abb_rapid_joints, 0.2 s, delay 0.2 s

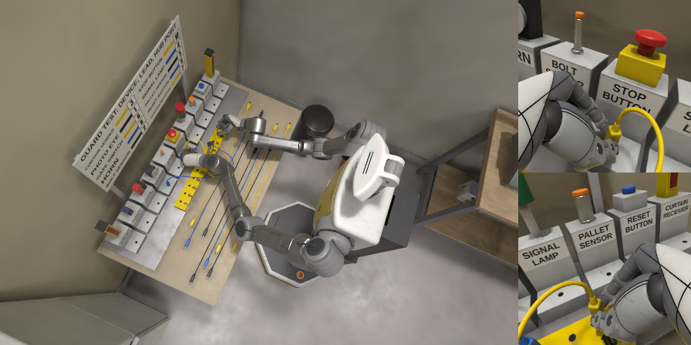R joints 10 13 -16 93 -5 -45 82, 690 -219 78, 46 53 -71, 77 -64 1, 1, tips 16 38 134, 17 62 136, 7 49 68, -11 46 60. L joints 40 3 -53 54 -21 -47 133, 780 -57 76, 46 -53 -71, -77 -64 -2, 2, tips 16 -37 134, 18 -61 135, 7 -48 67, -12 -47 60. Torso joints 870. Base. Camera 341 439 1580, 4 -34 -94, -91 -40 10
T_ROB_R: MoveAbsJ [10.0,12.7,-16.2,92.7,-4.7,-44.9,81.7], vmax, fine, tool0;
T_ROB_R: g_MoveTo 1.5;
T_ROB_R: Set_thumb [16.4,37.5,134.1];
T_ROB_R: Set_index [17.4,61.8,135.8];
T_ROB_R: Set_middle [7.3,48.7,67.6];
T_ROB_R: Set_ring [-11.0,46.3,60.3];
T_ROB_L: MoveAbsJ [40.4,3.0,-52.7,54.3,-20.6,-47.2,132.9], vmax, fine, tool0;
T_ROB_L: g_MoveTo 1.7;
T_ROB_L: Set_thumb [16.3,-36.8,134.0];
T_ROB_L: Set_index [17.9,-61.1,135.4];
T_ROB_L: Set_middle [7.3,-48.4,67.4];
T_ROB_L: Set_ring [-11.6,-47.1,60.2];
Set_torso [870.4];
Set_base [0.0,0.0,0.0];

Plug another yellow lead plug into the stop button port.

T_ROB_R: MoveAbsJ [10.0,12.2,-16.1,91.1,-5.1,-43.5,81.7], vmax, fine, tool0;
T_ROB_R: g_MoveTo 0.1;
T_ROB_R: Set_thumb [20.1,70.9,118.6];
T_ROB_R: Set_index [24.0,27.9,117.8];
T_ROB_R: Set_middle [7.2,48.1,67.9];
T_ROB_R: Set_ring [-11.0,45.8,60.5];
T_ROB_L: MoveAbsJ [40.5,2.4,-52.8,51.9,-21.7,-45.6,134.2], vmax, fine, tool0;
T_ROB_L: g_MoveTo 0.0;
T_ROB_L: Set_thumb [22.3,-69.8,119.0];
T_ROB_L: Set_index [23.2,-30.4,119.2];
T_ROB_L: Set_middle [7.3,-48.4,67.3];
T_ROB_L: Set_ring [-11.1,-46.5,60.4];
